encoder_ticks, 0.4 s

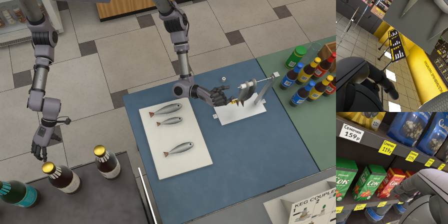R joints 3 -3 80 153 38 -141, 525 -173 45, 21 -1 -98, 89 -40 20, 96, tips 15 -12 123, 26 105 124, 5 106 125, -16 106 122, -40 102 103. L joints -15 27 63 -95 -78 46, 286 631 239, -30 90 31, -95 -26 -18, 23, tips 15 -20 124, 23 -73 125, 5 -43 74, -11 -40 66, -27 -38 59. Torso joints 629. Base. Camera 913 346 1340, -42 1 -91, -4 100 3
2078,2013,2956,3783,2482,444,96,15,-12,123,26,105,124,5,106,125,-16,106,122,-40,102,103,1878,2353,2769,967,1162,2575,23,15,-20,124,23,-73,125,5,-43,74,-11,-40,66,-27,-38,59,629,0,0,2048

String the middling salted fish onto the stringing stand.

2078,2013,2956,3784,2482,444,96,15,-12,123,26,105,124,5,106,125,-16,106,122,-40,102,103,1863,2261,2880,1043,1203,2561,22,15,-20,124,23,-72,125,5,-43,74,-11,-40,66,-27,-38,60,629,0,0,2048
